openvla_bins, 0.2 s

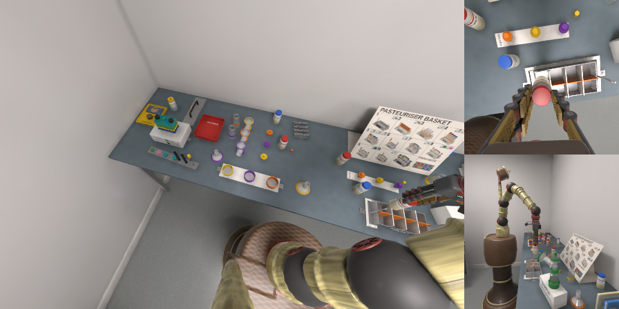R 728 182 683, -1 47 88, 91 36 -19, 35. Base. Camera 896, 0 -47 -88

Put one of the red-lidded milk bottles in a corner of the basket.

128 137 144 128 128 128 60 128 128 128
